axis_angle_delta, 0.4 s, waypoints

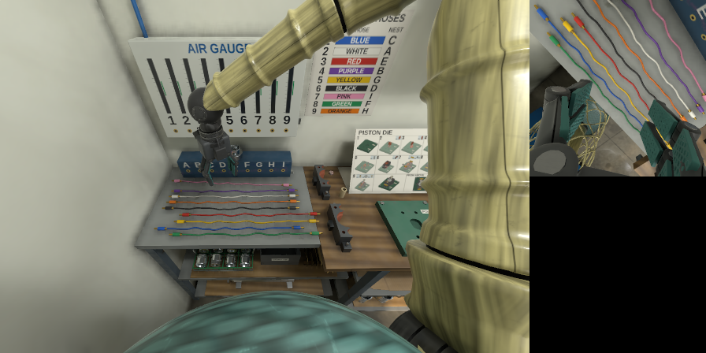R 613 38 1126, 0 0 -100, 39 -92 0, 75. Base. Camera 130 -16 1564, 70 -14 -70, -19 -98 0

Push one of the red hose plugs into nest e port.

position: 0.0 0.0 -0.1; rotation: -0.23 0.75 -0.62 0.7; gripper: 5.5
base: 0.0 0.0 -0.1
